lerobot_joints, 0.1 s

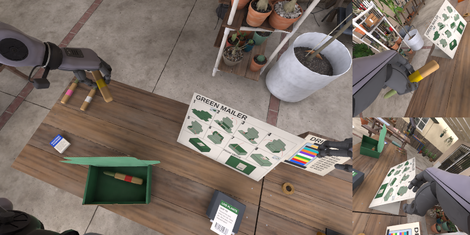R joints 3 74 91 -64 78 109, 407 -399 322, 2 14 -99, 35 93 14, 43, tips 15 18 124, 23 76 125, 5 76 125, -11 40 66, -27 38 59. L joints 11 74 109 -87 71 156, 425 349 355, 0 0 -100, -74 67 0, 21, tips 15 -29 124, 22 -66 126, 5 -66 125, -12 -42 56, -28 -40 51. Torso joints 684. Base. Camera 213 17 811, 35 11 -93, 31 -95 0
{"right_j1.pos": 2.5, "right_j2.pos": 73.6, "right_j3.pos": 91.5, "right_j4.pos": -63.7, "right_j5.pos": 78.2, "right_j6.pos": 109.3, "right_grip.pos": 45, "right_thumb_x.pos": 14.7, "right_thumb_y.pos": 17.5, "right_thumb_z.pos": 124.0, "right_index_x.pos": 23.1, "right_index_y.pos": 75.7, "right_index_z.pos": 125.0, "right_middle_x.pos": 5.0, "right_middle_y.pos": 76.0, "right_middle_z.pos": 125.1, "right_ring_x.pos": -11.3, "right_ring_y.pos": 40.1, "right_ring_z.pos": 66.1, "right_little_x.pos": -27.1, "right_little_y.pos": 37.8, "right_little_z.pos": 59.1, "left_j1.pos": 10.8, "left_j2.pos": 74.1, "left_j3.pos": 108.6, "left_j4.pos": -86.8, "left_j5.pos": 71.1, "left_j6.pos": 156.0, "left_grip.pos": 22, "left_thumb_x.pos": 14.9, "left_thumb_y.pos": -29.2, "left_thumb_z.pos": 124.2, "left_index_x.pos": 22.1, "left_index_y.pos": -65.6, "left_index_z.pos": 125.5, "left_middle_x.pos": 5.0, "left_middle_y.pos": -65.8, "left_middle_z.pos": 125.4, "left_ring_x.pos": -11.7, "left_ring_y.pos": -42.3, "left_ring_z.pos": 55.7, "left_little_x.pos": -27.6, "left_little_y.pos": -39.6, "left_little_z.pos": 51.2, "t1.pos": 683.7, "forward.pos": 0.0, "left.pos": 0.0, "turn_left.pos": 0.0}

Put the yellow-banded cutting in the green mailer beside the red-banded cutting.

{"right_j1.pos": 2.6, "right_j2.pos": 73.7, "right_j3.pos": 91.3, "right_j4.pos": -63.6, "right_j5.pos": 78.2, "right_j6.pos": 109.1, "right_grip.pos": 45, "right_thumb_x.pos": 14.8, "right_thumb_y.pos": 17.5, "right_thumb_z.pos": 124.0, "right_index_x.pos": 23.2, "right_index_y.pos": 74.9, "right_index_z.pos": 125.0, "right_middle_x.pos": 5.0, "right_middle_y.pos": 76.1, "right_middle_z.pos": 125.0, "right_ring_x.pos": -11.3, "right_ring_y.pos": 40.2, "right_ring_z.pos": 65.9, "right_little_x.pos": -27.3, "right_little_y.pos": 37.7, "right_little_z.pos": 59.2, "left_j1.pos": 11.3, "left_j2.pos": 73.4, "left_j3.pos": 108.6, "left_j4.pos": -87.4, "left_j5.pos": 71.9, "left_j6.pos": 156.2, "left_grip.pos": 7, "left_thumb_x.pos": 16.0, "left_thumb_y.pos": -40.9, "left_thumb_z.pos": 121.0, "left_index_x.pos": 21.6, "left_index_y.pos": -59.4, "left_index_z.pos": 124.1, "left_middle_x.pos": 5.0, "left_middle_y.pos": -60.2, "left_middle_z.pos": 123.5, "left_ring_x.pos": -11.5, "left_ring_y.pos": -41.9, "left_ring_z.pos": 56.3, "left_little_x.pos": -27.3, "left_little_y.pos": -39.3, "left_little_z.pos": 51.6, "t1.pos": 683.7, "forward.pos": -4.0, "left.pos": -40.9, "turn_left.pos": 6.2}
